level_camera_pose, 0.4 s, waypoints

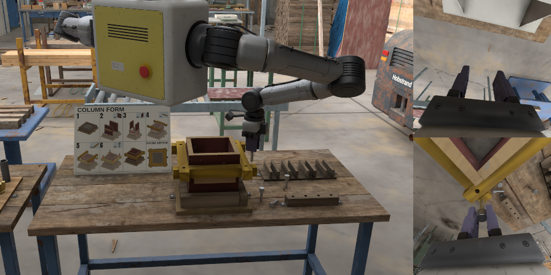R 172 571 1413, 1 100 0, 41 -1 91, 18. L -347 538 1966, 0 100 1, -99 0 -10, 49. Camera 826, 1 36 93, 100 -2 0
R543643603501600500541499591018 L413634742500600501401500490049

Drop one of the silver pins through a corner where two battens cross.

R538645603501600500541500591000 L413634741
